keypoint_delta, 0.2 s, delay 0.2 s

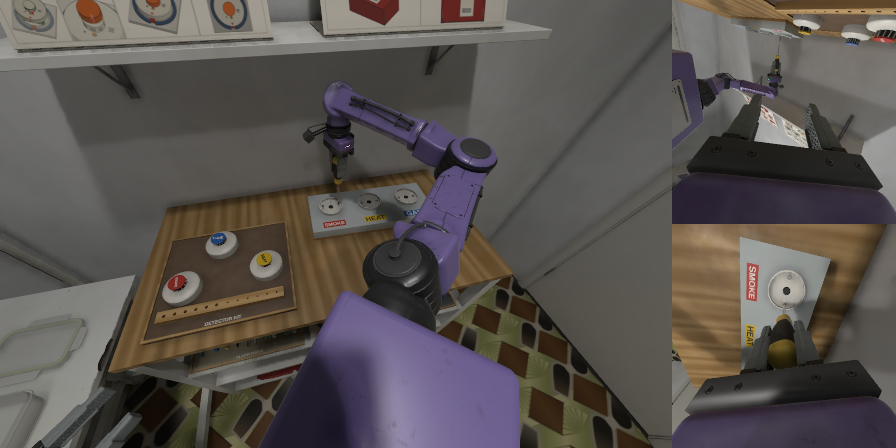R 6 432 606, 0 100 1, -53 -1 85, 30. L -344 451 11, 46 6 89, -89 0 46, 60. Base. Head -62 49. Camera 645, 0 75 66, 100 0 0

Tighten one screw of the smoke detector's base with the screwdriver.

R502497499512500529488501469 L500500501
